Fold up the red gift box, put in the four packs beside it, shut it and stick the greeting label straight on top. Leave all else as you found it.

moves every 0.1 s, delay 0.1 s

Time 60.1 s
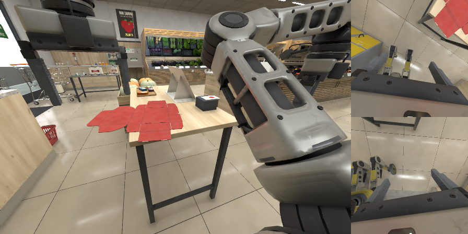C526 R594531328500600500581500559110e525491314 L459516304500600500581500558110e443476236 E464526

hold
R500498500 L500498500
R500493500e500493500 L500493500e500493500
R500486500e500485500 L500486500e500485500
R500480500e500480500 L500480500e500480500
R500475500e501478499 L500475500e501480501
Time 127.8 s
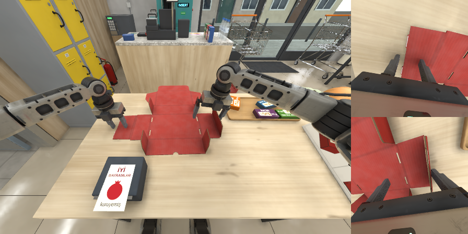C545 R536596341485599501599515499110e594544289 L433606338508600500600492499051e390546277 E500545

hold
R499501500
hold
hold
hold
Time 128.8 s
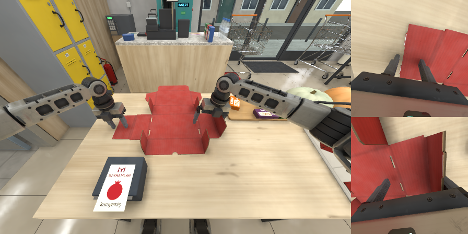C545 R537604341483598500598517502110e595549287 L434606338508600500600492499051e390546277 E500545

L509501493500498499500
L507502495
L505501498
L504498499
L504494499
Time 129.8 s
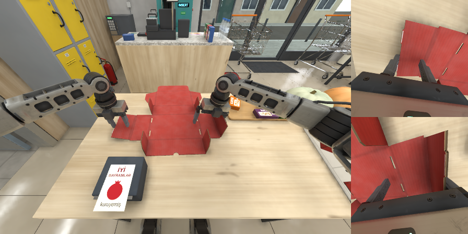C545 R537603341484599500599516502110e595548288 L437600336502600500600498503052e391544278 E500545

L519483501500501515500
L516490501500500515500
L511498501500500514500
L508502501500501512500
L511502501500501511500
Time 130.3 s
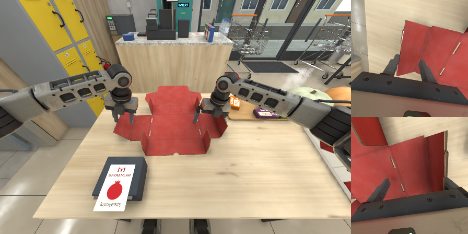C545 R537603341484599500599516502110e595548288 L443594336474597500597526503053e401540289 E500545

L521501501500501509500e525491517
L533499501500501504500e528485518
L539502501500501494500e520488512
L537508501500501485500e506498503
L527514500500501482500
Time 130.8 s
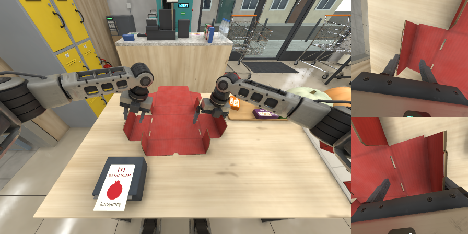C545 R537604342484599501599516502110e594548288 L455591337466594500594534502053e413534297 E500545

L518517500499500483500
L513519500499500484500
L513515501500500484500
L516518500501500483500
L516524501501500482500
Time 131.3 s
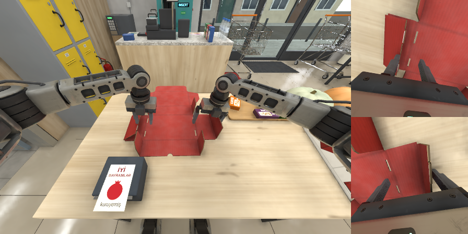C545 R536603341483599500598517502110e595548288 L465597336493600500600507502051e411538295 E500545

L510518501500500488500
hold
L501501500
L501501500
R500497500 L499497500500501500540
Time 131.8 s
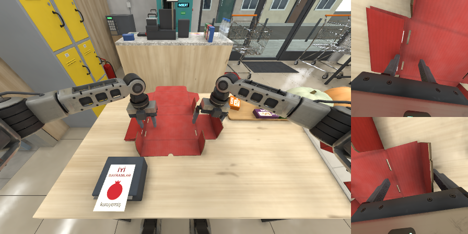C545 R536603341483598500598517502110e595548288 L469603336507600500600493502051e408544292 E500545

R503480500500500499500 L492479500501505499540
R506462501500500498500 L486460500501511499540
R507453500500500498500 L496457502501520502515
R507455496500500497460 L513466503501528505500
R499466476499500491460e503480502 L523480503501532506500
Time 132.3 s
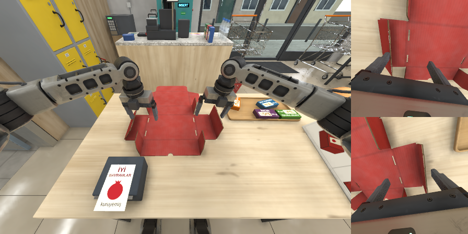C545 R539588341485599501599515502110e596542289 L467588337506600500598495480100e406538292 E500545

R489477455500500487460 L523491503501533504500
R485489442500500489460 L523501503500533502500
R487497438499500495460 L524507503500534501500
R489502436499500499469 L525511502500534501500
R489507438499500500500 L524512501501533500500
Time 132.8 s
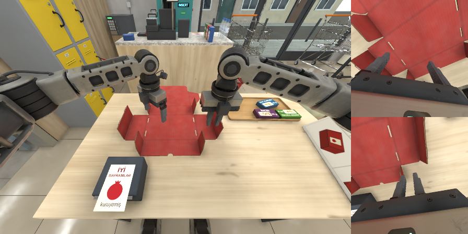C545 R533579315500600501600500502006e598537288 L479586338500600500568500427100e418535298 E500545

R492525448496500500500e505512494 L524512501501533500500
R495539462494500500500 L524513502500533500500
R498530479495500500500 L525513503500534500500
R499511492 L523511502500531500500e521501504
L514507501500520500500e513500502
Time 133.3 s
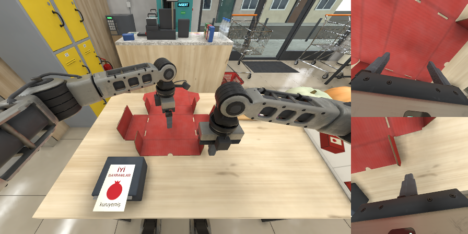C545 R530590295501600495600499502000e601543285 L493592339500600500513500401100e430538301 E500545

Le505499501
hold
hold
R495507503 L496510498
R491513505500501500500 L492520497
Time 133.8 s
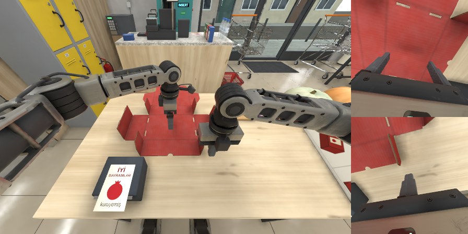C545 R530591295500600495600500502000e601543285 L495594339500600500502500400100e433538302 E500545

R489515505 L490525496500501500500
R490513505 L491522497
R494508503 L494517497
L498511499
R500500500 L500508500
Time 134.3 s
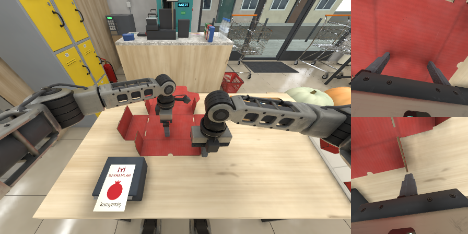C545 R526597297501600495600500501000e596547287 L491605338500600500501500400100e429543300 E500545

R500500500 L500508500
L500509500
R500500501 L500512500
R500499506
R500496511
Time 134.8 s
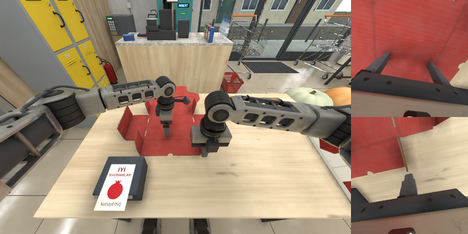C545 R526597298500600495600500501000e596547288 L491606338500600500501500400100e430544301 E500545

R500489514
R500483515
R500481520
R500481526
R500485532 L500513500
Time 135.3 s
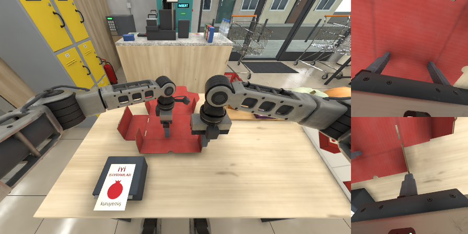C545 R526589306500600495600500501000e595544290 L491606338500600500501500400099e430544301 E500545

R500490537501501500500
R500499540
R500506540
R500513536
R500515533
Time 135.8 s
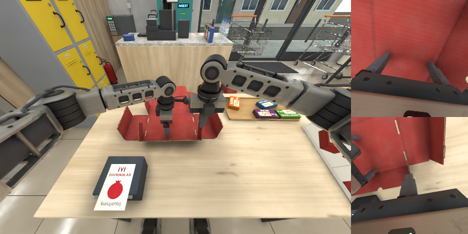C545 R525585324500600495600500501000e590540294 L491606339500600500501500400099e430544301 E500545

R500499534504500500500
R501482535507500500500e492485506
R500480524506500500500
R500492509
hold
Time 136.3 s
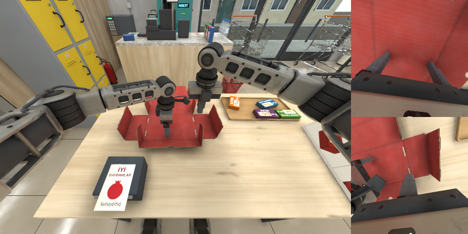C545 R525580337500600502600500500000e585536297 L491606338500600500501500400099e430544301 E500545

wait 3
R500502502
hold
R500502502
hold
hold
R500500525505500500500
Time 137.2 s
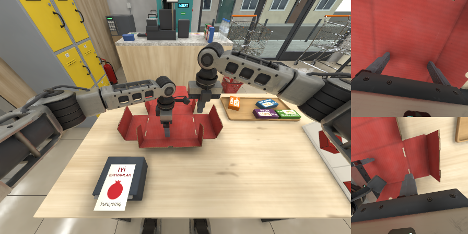C545 R526580338500600502600500500000e585536297 L491606338500600500501500400099e430544301 E500545

R499498550510500500500
R499498561512500500500
R499500561512500501500
R500501561513500501500
R500503560513500500500e472493507
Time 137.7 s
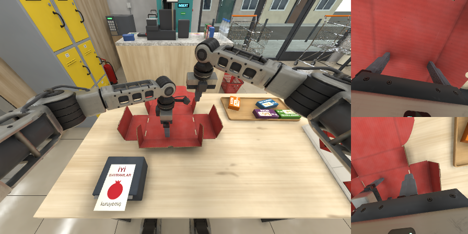C545 R525580360500598518600500500000e576534300 L491606338500600500501500400099e430544301 E500545

R499512555512500500500
R499524547511500500500
R500541527
R501548507503500500500
R501533491
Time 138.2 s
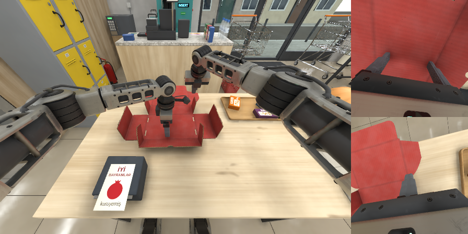C545 R525589384500594535600500500000e561536303 L491606338500600500501500400099e430544301 E500545

R500510482
R500493482
R500490483
R500488482
R500486480
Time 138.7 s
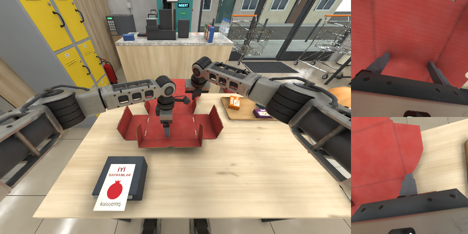C545 R525592378500593537600500500000e570540301 L491606338500600500500500400099e430544301 E500545

R500486477e519492496
R500489473e520492495
R500495470
R500499470
R500503470
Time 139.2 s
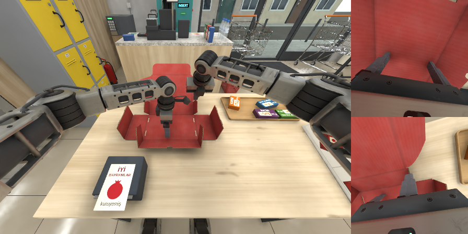C545 R525584366500592538600500500000e580537298 L491606338500600500500500400100e430544301 E500545

R501507471
R501510474
R500513478
R500517485
R500520492
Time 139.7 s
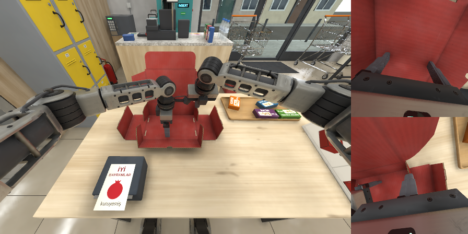C545 R525586352499593537600500500000e587539295 L491606338500600500500500400100e430544301 E500545

R501518497
hold
R502514505
hold
L499509500500499500490
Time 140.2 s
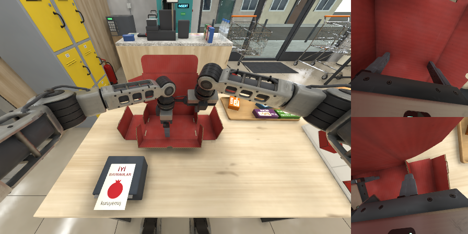C544 R525588349499593537600501501000e589540295 L491606339500600500500500400100e430544301 E500545

L497490499500500500500
L494467498e488481501
R501511502 L491450494501501500500e484473501
L487451485e479474498
L480464473
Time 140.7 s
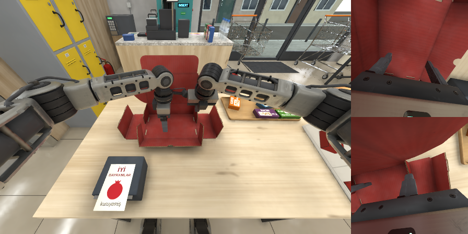C545 R525589350499593537600501501000e589540294 L489594336500600501499501400090e426538301 E500545

L474475464
L465485465499501500500
L459493474
L460509488
L466522501
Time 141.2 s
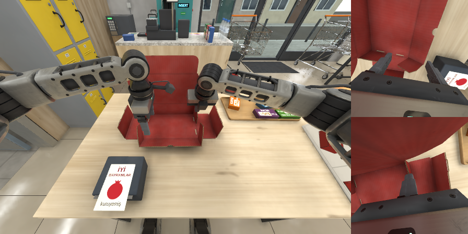C545 R525589350499593537600501501000e589540294 L473581321501600501498501400090e406533293 E500545

L480519515
L493508524
L500501527
L501499527
L500503527
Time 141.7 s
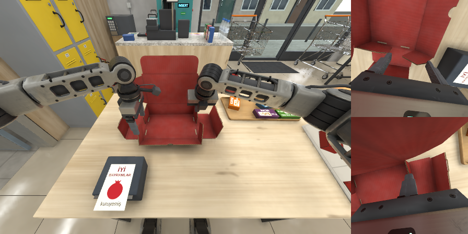C545 R525589350499593538600501501000e588540294 L464586327501600500498500400091e402535291 E500545

L501506526
L501508521
L500510517
L500509510
hold
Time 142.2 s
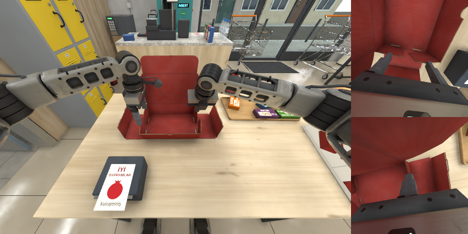C545 R525589350499593538600501501000e588540294 L464586339501600499498499400090e408535294 E500545

hold
hold
L501510503501498501500
L502513505501497501476
L502516503
R501508500497500499500 L501516501501499500500e499504499
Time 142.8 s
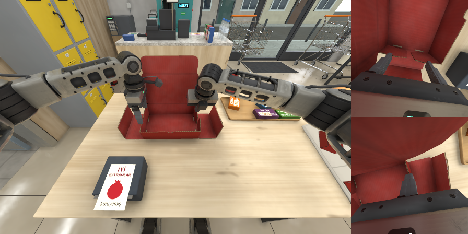C545 R525589350499593538600501500000e588540294 L464587340500600499500499400082e409535295 E500545

R504494494489500499500 L500512500e498500499
R509479487481500501540 Le497502498
R518472486477499508540
R526483486475498515540
R531505489483498515540
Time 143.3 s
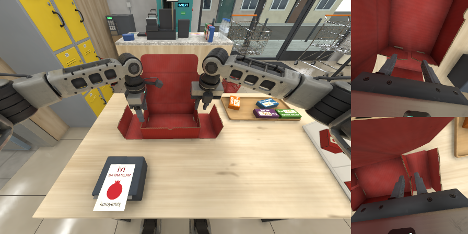C545 R529581345495599516600505501040e590536294 L465588341501600500501500400065e409535295 E500545

R529521491493499510540e526512481
R518519495498499504531e517506487
R506508499500500501500
hold
hold
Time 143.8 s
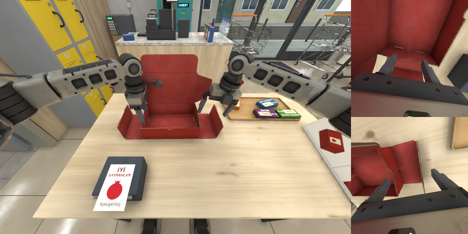C545 R540586341479598500598521501110e599540287 L464588341500600501501501400065e409535294 E500545

R490514500500500495500 L500509496500500501508
R481529500500500491500
R483540501500500491500 L500511496499500500500
R491541501500500494500
R496529500500500497500
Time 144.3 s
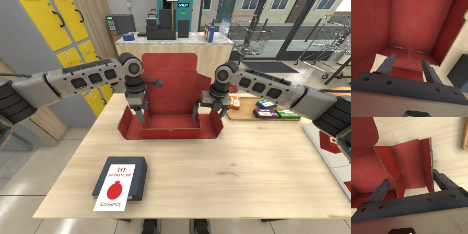C545 R535596341489599500599511501110e593543291 L465588341501600501501501400072e409535294 E500545

R496514500
R493505501
R490502501
R492501500
R493500500
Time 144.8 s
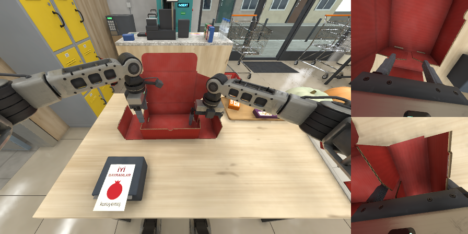C545 R533605341492600500600508500110e589547292 L465588341501600501501501400072e409535294 E500545

R494497500500499502500 L499511498
R495493500
R494488500500499503500
R493484500500500504500
R490479500500500505500
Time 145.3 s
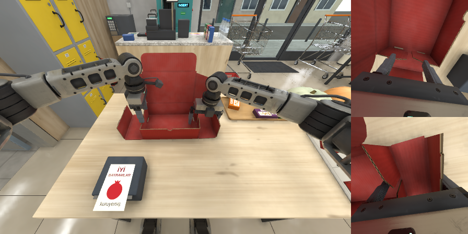C545 R532602341492600500600508501110e589546292 L465588341501600501501501400071e408535294 E500545

R486476500500499505500
R481475500500499506500
R481478500499500506500e496491504
R496492500
R513509500500499503500
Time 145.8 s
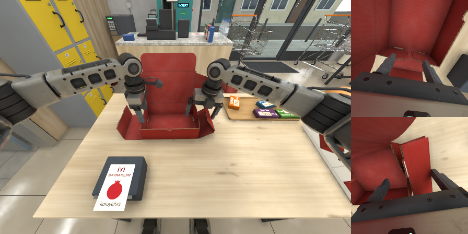C545 R527590341485599500599515500110e588542294 L464588341501600501501501400071e408535294 E500545

R520518500
R516519501
R508519501500500502500
R502517501500501503500
R500510501500501503500
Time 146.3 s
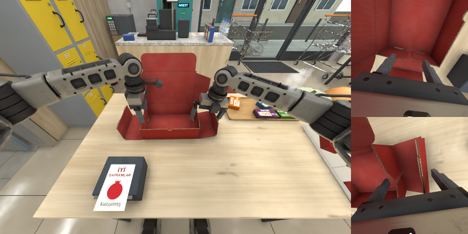C545 R533598341482598500598518501110e594545289 L465588341501600501501501400071e409535294 E500545

hold
R500501501
hold
R499500501
R494497500499499501500
R489493500499499503500
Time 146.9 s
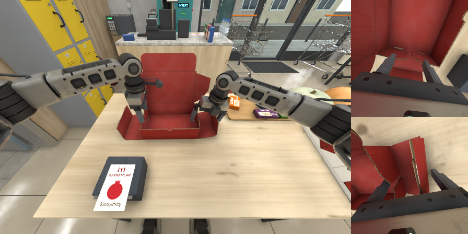C545 R533600341479598501598521501110e595547289 L465588341501600501501501400071e409535294 E500545

R487485500500500507500
R488478501500500510500
R484477500500499512500
R481479500500499513500
R481482500500500513500
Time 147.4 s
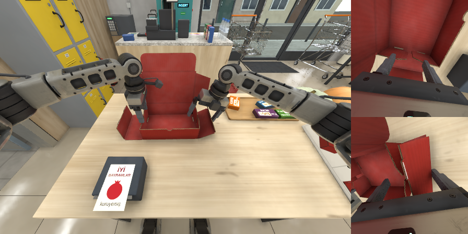C545 R528592341467594500594533501110e595546289 L464588341501600501501501400072e408535294 E500545

R482484500500500512500
R481491500499500509500e498501501
R481497500499500507500
R487499501
hold
